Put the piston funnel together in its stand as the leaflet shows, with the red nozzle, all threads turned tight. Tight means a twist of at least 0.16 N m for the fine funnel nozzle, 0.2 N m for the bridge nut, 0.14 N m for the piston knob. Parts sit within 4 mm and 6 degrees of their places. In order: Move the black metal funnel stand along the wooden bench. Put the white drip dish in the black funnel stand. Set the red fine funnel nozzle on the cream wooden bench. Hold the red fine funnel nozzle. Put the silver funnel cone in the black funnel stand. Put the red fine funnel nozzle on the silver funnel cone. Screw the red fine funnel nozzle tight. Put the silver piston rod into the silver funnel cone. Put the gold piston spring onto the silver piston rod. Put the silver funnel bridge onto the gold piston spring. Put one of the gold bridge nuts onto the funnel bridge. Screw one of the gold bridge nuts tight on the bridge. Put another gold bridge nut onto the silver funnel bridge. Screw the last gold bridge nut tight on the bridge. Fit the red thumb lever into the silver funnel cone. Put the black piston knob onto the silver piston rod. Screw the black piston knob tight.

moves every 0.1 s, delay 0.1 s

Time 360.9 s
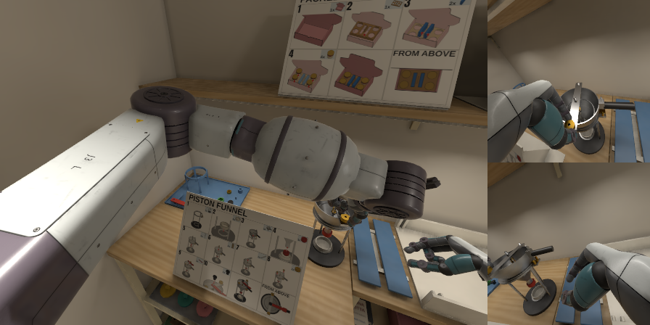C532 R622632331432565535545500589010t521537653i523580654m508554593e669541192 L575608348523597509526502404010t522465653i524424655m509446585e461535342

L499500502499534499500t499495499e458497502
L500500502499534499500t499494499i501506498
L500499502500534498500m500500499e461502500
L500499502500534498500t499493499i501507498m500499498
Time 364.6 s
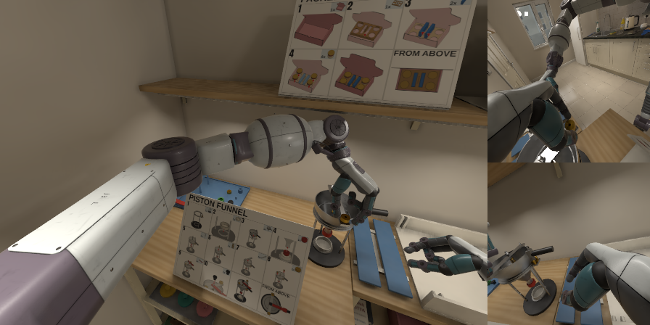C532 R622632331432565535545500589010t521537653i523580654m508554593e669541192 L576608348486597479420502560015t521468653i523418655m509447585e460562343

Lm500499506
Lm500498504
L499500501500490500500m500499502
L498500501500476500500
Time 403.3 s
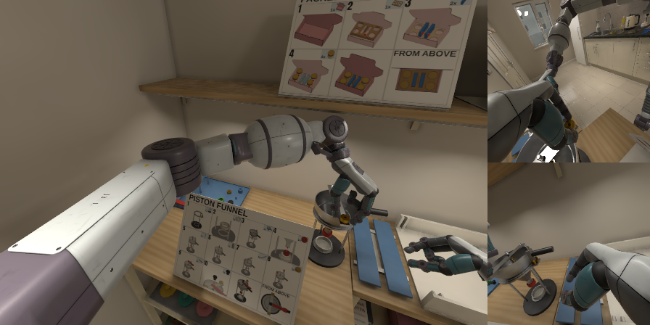C532 R622632331432565535545500589010t521537653i523580654m508554593e669541192 L576608348486597479420502560014t523467653i524421655m509444579e459562343

Lt499500500i499497500m500501506
Lt499498500m500500506
Lt499497500i500499499m500501505
L500500500500499500500m500503506
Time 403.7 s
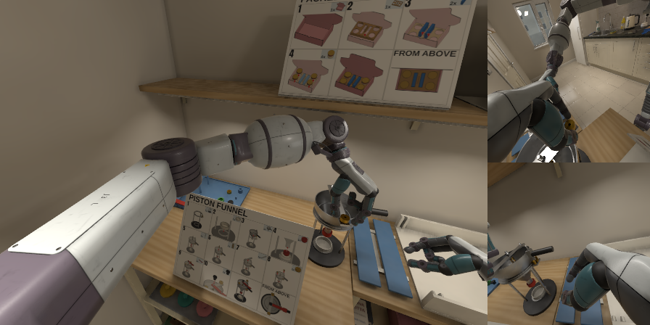C532 R622632331432565535545500589010t521537653i523580654m508554593e669541192 L576608348486597479420502560016t522467653i523417655m509444584e459562343

L500500501500489500500m500502506e486496502
L500500502500475500500m500501505
L498499503500463500500e454490503
L497499502500457500500m499499502
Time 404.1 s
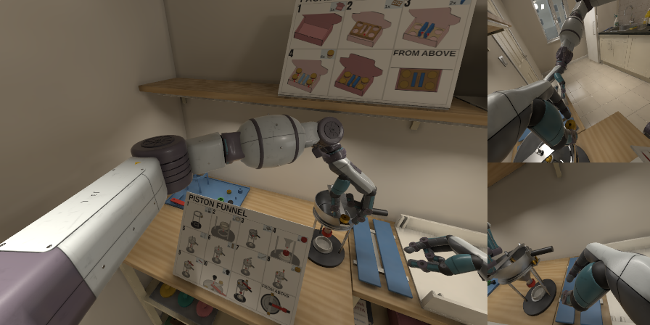C532 R622633331432565535545500589010t521537653i523580654m508554593e668541192 L576609349490597477409501541014t522467654i523418655m509447590e454561343

L496498501500458499500e453475500
L497499499500463499500e462470499
L499499500500467499500
L499500500500469499500
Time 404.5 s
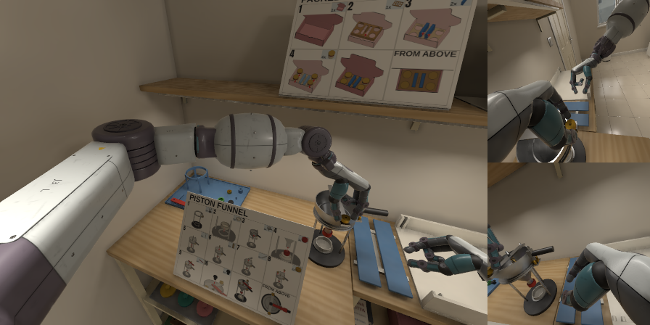C532 R622632331432565535545500589010t521537653i523580654m508554593e669541192 L576608349504597475401500487014t522466653i523417655m508446592e437552344

L498500500500470499500
L498500499501471499500e492474497
L498500499501471500500
L499500499501470501500
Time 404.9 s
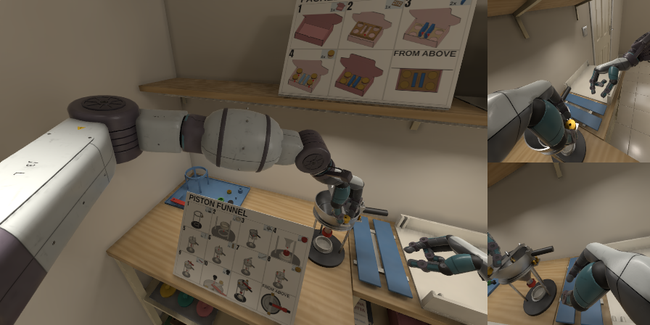C532 R622632331432565535545500589010t521537653i523580654m508554593e669541192 L575609349515597479415501447015t522466654i523417655m508446592e431540343

L499500499501468501500
L499500499501466500500
L499500499501461500500
L500500498501456501500e537499503
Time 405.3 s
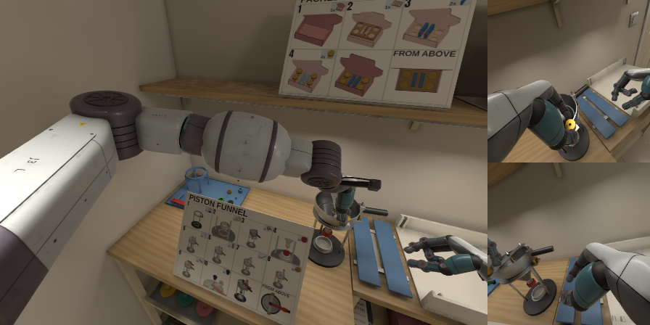C532 R622633331432565535545500589010t521537653i523580654m508554593e669541192 L575609349523596487447501415015t521467654i523417655m508446592e433537343

L500500497501452502500
L501500497501449502500e560496500
L502500497501451503500t500498499
L502500498501457503500e558503495
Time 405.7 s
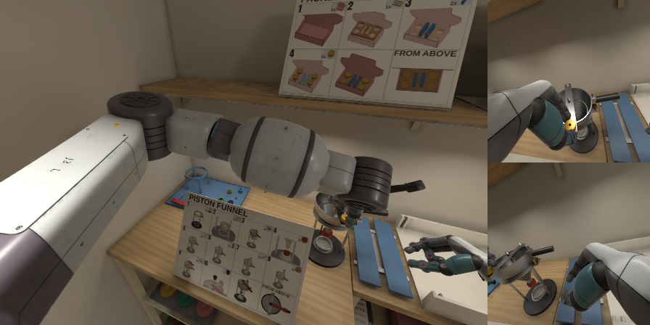C532 R622632330432565535545500589010t521537653i523580654m508554593e669541192 L575608349527596504513501401015t521467654i523417655m508446592e449538343

L501501498500469503500i500501500
L499501499500484502500t501498500
hold
Lt501499500
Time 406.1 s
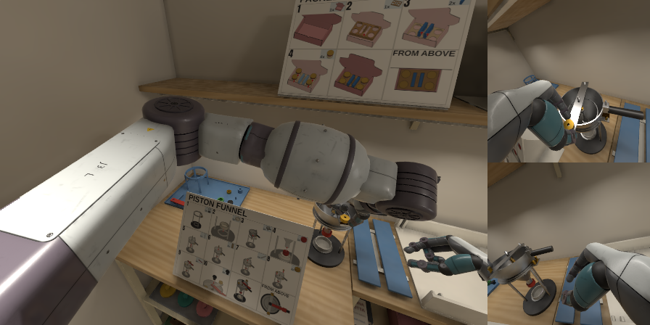C532 R621633331432565535545500589010t521537653i523580654m508554593e668541192 L575609348523597513547501412013t521466653i523418655m508446592e465540342

hold
hold
hold
Lt499500500m500500501
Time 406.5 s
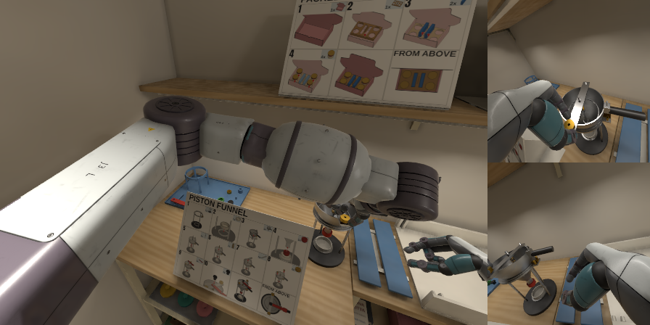C532 R622632331432565535545500589010t521537653i523580654m508554593e669541192 L575609349522597513547501412013t522466653i523418655m508446592e466540342

Li500504500
hold
Li500504500
Li501504500
Li501504500
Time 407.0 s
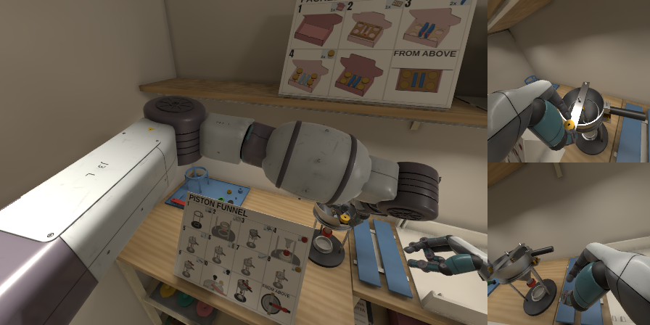C532 R622632331432565535545500589010t521537653i523580654m508554593e669541192 L575608349522597513547501412012t521466653i523422655m508446592e466540342

Li500504500
Lt500498500i500501500
Lt500494499i500504499m500500499
L500500500t501490498i501507498m500500496
Li501508497
Lt501490498i502510497m500500496
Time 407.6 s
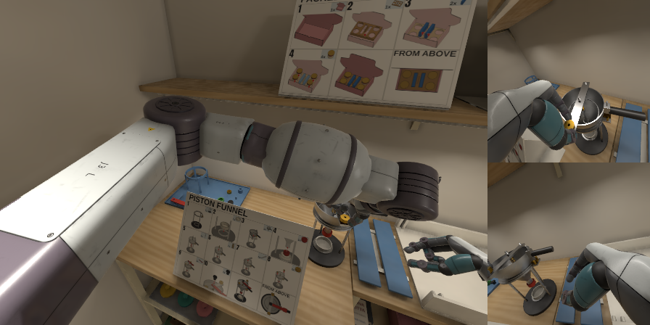C532 R622632331432565535545500589010t521537653i523580654m508554593e669541192 L575608349522597513547501412009t521465653i524425655m508446591e466540342

Lt501490498m500500496
Li501509498m500500496
L500500500500501500500m500500496
L500500501500509500500
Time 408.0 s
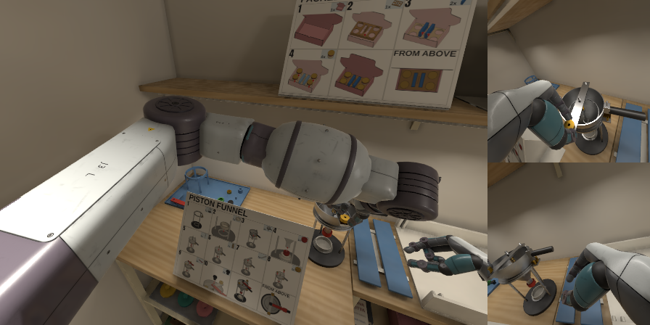C532 R622632331432565535545500589010t521537653i523580654m508554593e669541192 L575608349522597513547501412009t521465653i524425655m508446586e466540342

L500500501500519500500m500500496e479493502
L499500502500527500500
L499500502500531499500m500500496
L499500503500533499500e458497502
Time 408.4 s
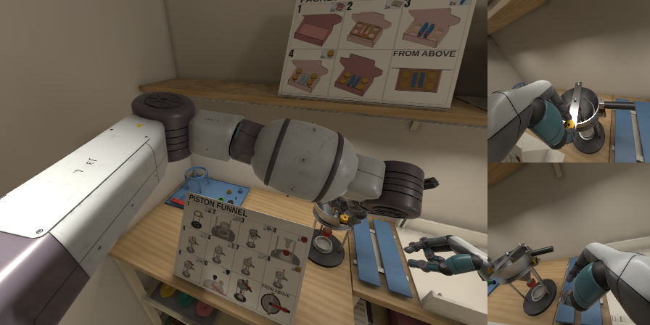C532 R622632331432565535545500589010t521537653i523580654m508554593e669541192 L575609349523597508526502403009t521464653i524425655m508445581e459538343

L500500503500534499500m500499498
L500499502500534499500e460499500
L500500502499534498500
L500500502499534498500e467502499
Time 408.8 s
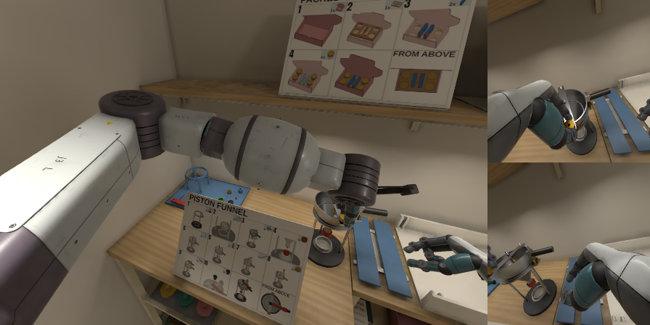C532 R622633331432565535545500589010t521537653i523580654m508554593e669541193 L575609349524597497480502402009t522465653i524425655m508445579e444537344

L501500502499534498500
L501500502499534499500
L501500502499534499500e485498498
L502499502499532498500e493492498
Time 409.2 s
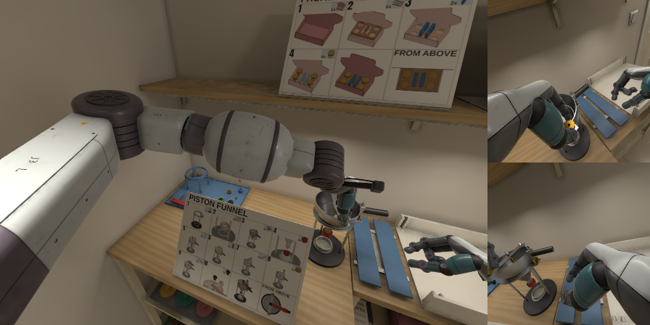C532 R622632330432565535545500589010t521537653i523580654m508554593e669541192 L575609349519597486437501422009t522464653i524425655m508445579e433537343

L502499502499529498500
L502499502499528498500e500510501
L502499502499528499500e502529503
L502499502500529499500
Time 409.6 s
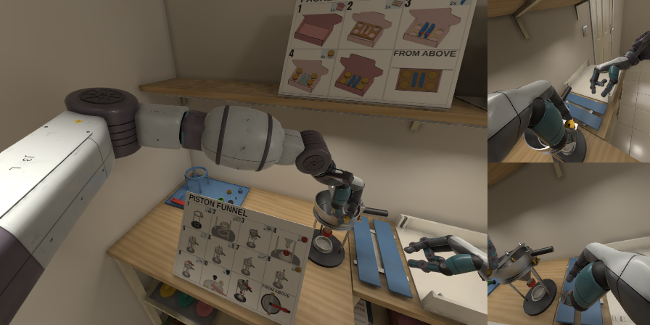C532 R622632331432565535545500589010t521537653i523580654m508554593e669541192 L575609349512597479410501456009t522465653i524425655m508445579e432537343

L502501501499531499500
L502500500499532499500t498490497
L503500500499533500500
L503500500500534500500
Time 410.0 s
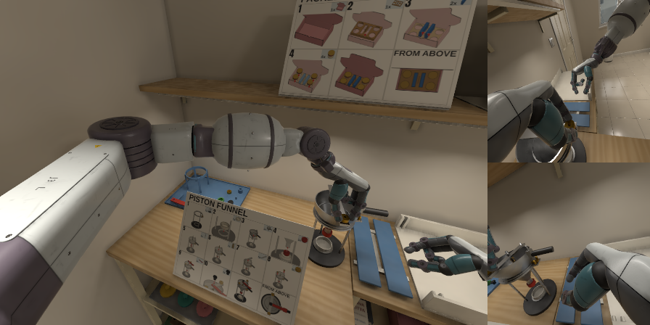C532 R622632331432565535545500589010t521537653i523580654m508554593e669541192 L576609349503597475400502496009t523465653i524425655m508445579e437552344

L503500500499535500500e541516499
L503500499499533500500
L503499499500529500500
L502501499500523501500
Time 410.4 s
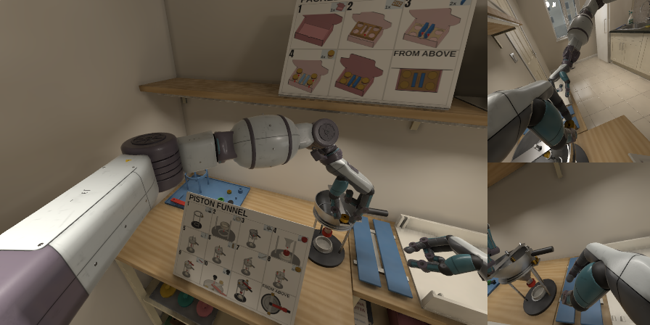C532 R622632331432565535545500589010t521537653i523580654m508554593e669541192 L576608349492597477409502542009t522464653i524425655m508445579e451560344

L501500500500514501500
hold
hold
Lt499491498
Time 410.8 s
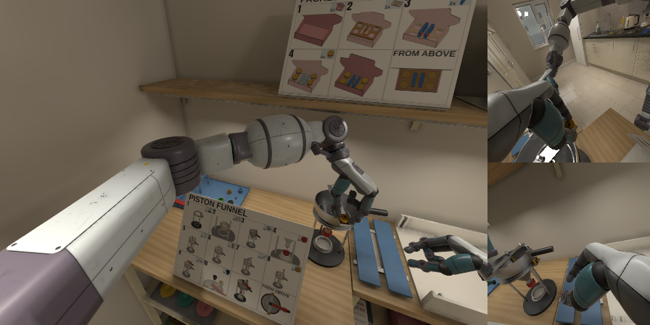C532 R622632331432565535545500589010t521537653i523580654m508554593e669541192 L576609348487597479420502560009t522464653i524425655m508445579e459562343

Lt500496499i501504499
Lt500501500i500499500
hold
Lt500501500
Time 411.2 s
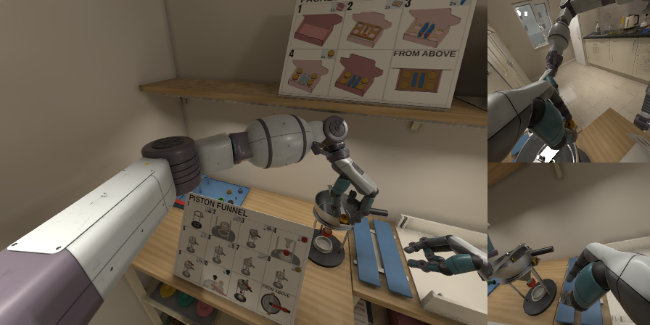C532 R622632331432565535545500589010t521537653i523580654m508554593e669541192 L576609348486597479420502560011t522465653i524423655m508445579e459561343

Lt500501500i500499500
Lt500502500i500498500
Lt500503500i499497500
Lt500502500m500500501
Lt500501500i499496500m500500502
Lt500499500m500501509
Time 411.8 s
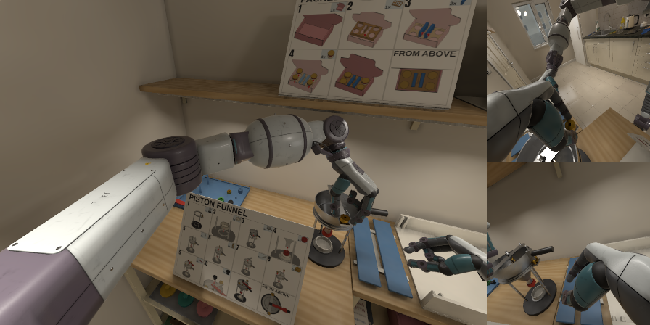C532 R622632331432565535545500589010t521537653i523580654m508554593e669541192 L576609348486597479420502560016t522468653i523420655m508445579e460561343

Lt500498500i500498499m500501506
L500500500500499500500m500503506
L500500501500490500500t500498500m500502505e486497502
L499500502500476500500
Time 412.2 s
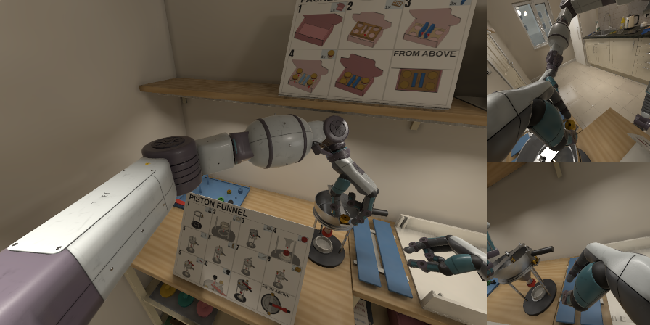C532 R622632331432565535545500589010t521537653i523580654m508554593e669541192 L576609348486597479420502560015t522467653i523418655m509446586e460561343

L497499502500464500500e454490503
L496499501500458500500m500499502
L496499500500458499500t500498500e453474500
L497500499500462499500m500499502e462470499
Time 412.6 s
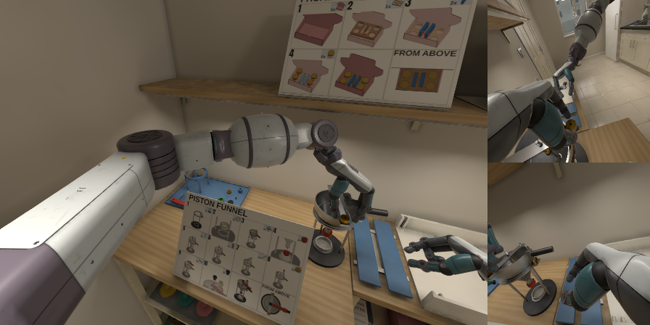C532 R622632331432565535545500589010t521537653i523580654m508554593e669541192 L576609349495597475402500521014t521467653i523417654m509448590e445557344

L499500500500466499500t500499500m500499502
L499499500500468499500m500499501e482461497
L498500500500470499500
L498500499500472499500m500499500e493472497
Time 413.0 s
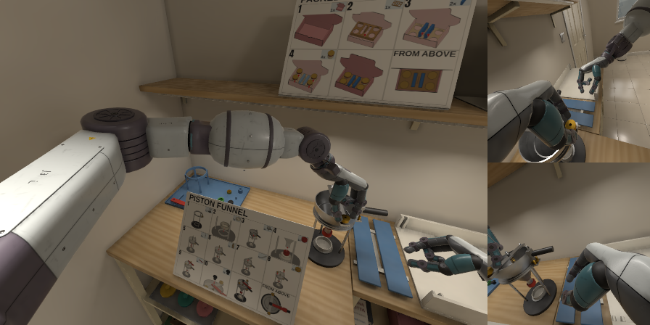C532 R622632331432565535545500589010t521537653i523580654m508554593e669541192 L576609349508597476404501471014t521466653i523417654m509446592e433543343

L498500498501472500500
L499501499501471500500
L499500499501468501500
L499501499500466501500
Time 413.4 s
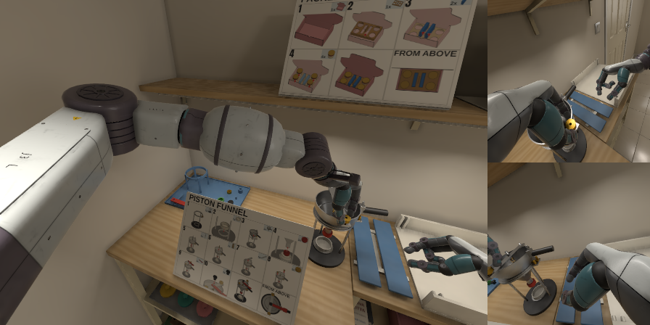C532 R622632331432565535545500589010t521537653i523580654m508554593e669541192 L575608349517597481423501436014t521466653i523417654m509446592e432534342

L500499499501463501500
L500500498501458501500
L500500497501452501500e546498501
L501500497501449502500
